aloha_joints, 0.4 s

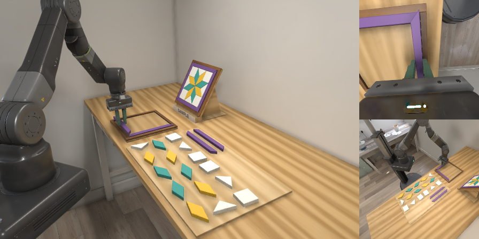R joints -13 56 81 0 44 -40, 603 56 48, 0 0 -100, -80 60 0, 18. Torso joints 502. Base. Camera -387 -709 584, 83 39 -40, 41 -91 -4
[-0.224, 0.970, 1.405, -0.003, 0.764, -0.707, 0.17, 0.502, 0.000, 0.000, 0.000]

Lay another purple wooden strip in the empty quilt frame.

[-0.224, 0.984, 1.399, -0.003, 0.757, -0.706, 0.00, 0.502, 0.000, 0.000, 0.000]
